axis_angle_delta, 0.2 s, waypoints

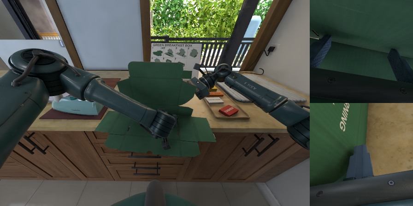R 525 -111 999, -8 83 -56, 100 10 0, 0. L 472 -30 918, 76 -5 -65, 7 100 0, 100. Base. Head 0 36. Camera 115 0 1268, 81 0 -59, 0 -100 0

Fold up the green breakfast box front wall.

right position: 8.0 -2.0 -2.0; rotation: 0.76 0.03 -0.65 8.1
left position: 0.0 0.4 -0.4; rotation: 0.23 0.97 0.00 4.4
base: 0.0 0.0 0.0
